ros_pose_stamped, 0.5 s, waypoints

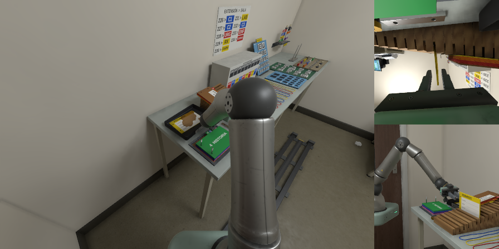R 673 -102 121, 69 -69 -21, 71 71 0, 24. Base. Head 0 42. Camera 16 150 588, 74 0 -67, 0 -100 0
pose: {position: {x: 0.6729, y: -0.1024, z: 0.1210}, orientation: {x: 0.299, y: 0.717, z: -0.240, w: 0.583}}
gripper: {position: 0.0244}
base: {forward: 0.0000, left: 0.0000, turn_left: 0.000}
head: {pan: -0.001, tilt: 0.732}

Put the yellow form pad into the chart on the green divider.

pose: {position: {x: 0.7040, y: -0.1348, z: 0.1100}, orientation: {x: 0.299, y: 0.717, z: -0.239, w: 0.583}}
base: {forward: -0.0001, left: 0.0000, turn_left: 0.000}
